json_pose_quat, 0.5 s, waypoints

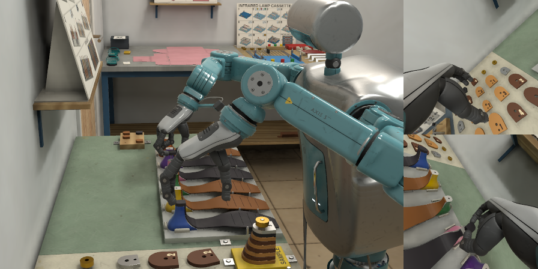R 514 -138 83, 0 0 -100, 90 44 0, 11, tips 18 28 107, 18 64 108, 6 44 64. L 499 379 207, 0 0 -100, -100 -1 0, 80, tips 15 1 125, 24 -94 125, 7 -94 125. Base. Camera 597 1209 602, -12 -94 -32, -99 12 2
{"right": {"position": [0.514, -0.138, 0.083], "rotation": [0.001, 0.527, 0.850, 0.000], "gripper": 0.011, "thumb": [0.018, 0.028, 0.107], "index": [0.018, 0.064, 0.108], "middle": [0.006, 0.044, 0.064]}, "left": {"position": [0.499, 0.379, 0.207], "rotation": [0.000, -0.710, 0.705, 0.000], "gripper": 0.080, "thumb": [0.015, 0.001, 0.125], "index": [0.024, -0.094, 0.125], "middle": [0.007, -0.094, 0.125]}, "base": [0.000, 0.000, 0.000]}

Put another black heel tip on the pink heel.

{"right": {"position": [0.514, -0.138, 0.076], "rotation": [0.001, 0.572, 0.821, 0.000], "gripper": 0.000, "thumb": [0.018, 0.031, 0.105], "index": [0.018, 0.061, 0.107]}, "left": {"index": [0.024, -0.093, 0.125]}}
